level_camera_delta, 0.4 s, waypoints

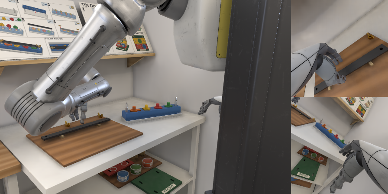R 301 354 965, -20 94 27, -56 -33 76, 104, tips 9 -10 133, 25 112 135, 7 113 135, -11 113 131. L -285 350 937, 1 100 0, 73 -1 -69, 43, tips 14 -21 134, 26 -81 135, 7 -81 135, -11 -43 71. Base. Camera 415, 0 25 97, 100 -2 0

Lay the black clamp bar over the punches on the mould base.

R501500500500500500500i500500500m500500500r500500500 L500534500501500501501t500500500i500501500m500501500r500500500 B500500500
